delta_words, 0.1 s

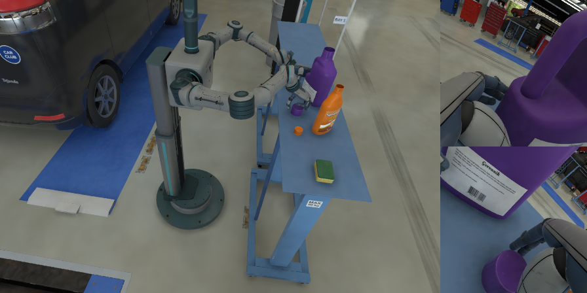R 426 809 1053, 0 100 -1, 100 0 6, 70, tips 15 5 122, 23 90 123, 6 90 123, -9 31 78, -19 32 70. L 525 781 1234, 24 41 -88, -96 0 -27, 93, tips 15 16 119, 21 -110 116, 4 -111 119, -13 -112 116, -28 -107 95. Camera 1845, 3 73 69, 100 -4 0

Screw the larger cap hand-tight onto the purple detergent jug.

R down 6 tipaway 0 open 1t500500500i500500500m500500500l500500500 L right 2 down 3 near 7 tipaway 0t500500500i500500500m500500500r500499500l500500500
